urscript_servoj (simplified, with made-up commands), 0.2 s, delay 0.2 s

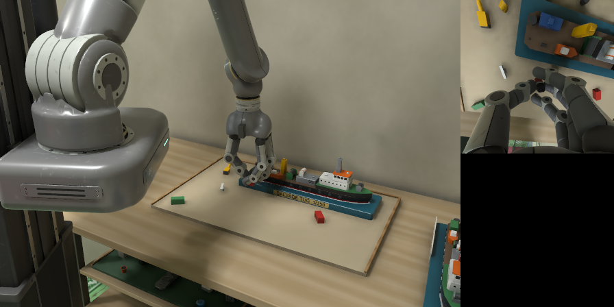R joints -66 38 -10 120 1 25 60, 318 383 74, 6 -1 -100, 96 -26 6, 10, tips 0 -12 174, 30 0 174, 0 21 179, -30 -2 174. Torso joints 868. Base. Camera 332 -660 567, -6 92 -39, 100 7 1
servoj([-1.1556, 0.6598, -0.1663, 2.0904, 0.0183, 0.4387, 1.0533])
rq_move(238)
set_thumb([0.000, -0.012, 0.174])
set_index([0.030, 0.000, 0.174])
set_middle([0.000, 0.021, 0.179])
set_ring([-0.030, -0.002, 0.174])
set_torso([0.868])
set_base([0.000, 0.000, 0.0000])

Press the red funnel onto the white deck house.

servoj([-1.1471, 0.7310, -0.1485, 2.0889, 0.0562, 0.3579, 1.0759])
rq_move(255)
set_thumb([0.000, 0.000, 0.169])
set_index([0.030, -0.001, 0.173])
set_middle([0.000, 0.003, 0.172])
set_ring([-0.030, -0.001, 0.174])
